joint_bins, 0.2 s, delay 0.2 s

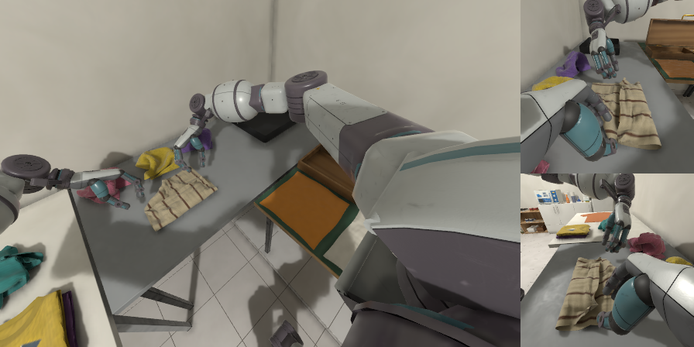R joints 106 41 -99 63 139 -75 -52, 753 -226 876, -52 16 -84, 32 95 -2, 36, tips 21 30 153, 30 86 155, 6 86 154. L joints 103 28 -92 65 130 -67 -38, 766 26 875, -51 -15 -85, -32 95 2, 36, tips 21 -30 153, 30 -86 154, 5 -86 154. Torso joints 453. Base. Head -45 48. Camera 186 -55 1407, 47 -47 -74, -71 -71 0

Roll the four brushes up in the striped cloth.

133 141 126 150 115 154 147 76 128 128 128 128 128 128 128 128 128 135 139 120 151 110 153 154 77 128 128 128 128 128 128 128 128 128 128 128 128 128 128 128
